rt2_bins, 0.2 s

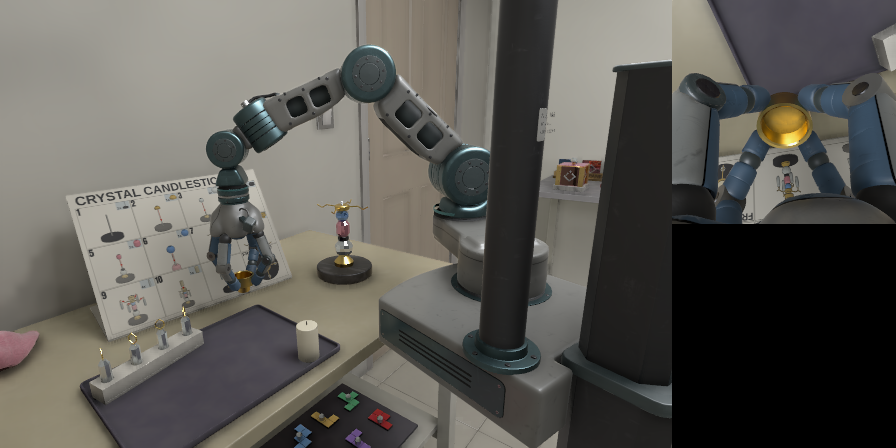R 433 319 96, 0 0 -100, 76 65 0, 41, tips 0 -29 157, 30 0 157, 0 30 157, -29 0 157. Base. Camera -323 558 421, 82 -51 -28, -54 -84 -4

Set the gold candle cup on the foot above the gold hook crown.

0 131 117 143 128 128 155 214 128 128 128 128 128 128 128 128 128 128 128 128 128 128 128
